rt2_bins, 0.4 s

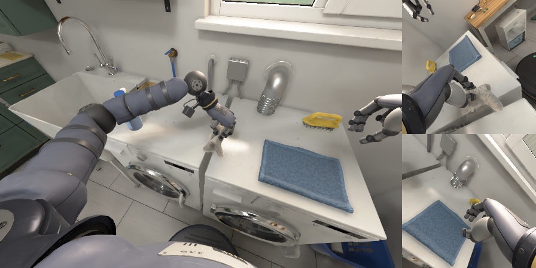R 428 -329 271, 0 0 -100, 100 1 0, 24, tips 15 27 125, 24 66 125, 6 66 125, -10 40 66, -22 39 60. L 476 9 114, 0 -2 -100, 16 99 -2, 4, tips 13 -29 125, 24 -48 125, 7 -49 126, -10 -43 56, -22 -42 51. Base. Head 12 50. Camera 125 16 535, 63 13 -77, 21 -98 0

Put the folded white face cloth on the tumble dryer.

0 128 128 128 128 128 128 190 128 128 128 128 128 128 128 128 128 128 128 128 128 128 128 129 102 106 128 128 128 255 128 128 128 128 128 128 128 128 128 128 128 128 128 128 128 128 128 128 128 128
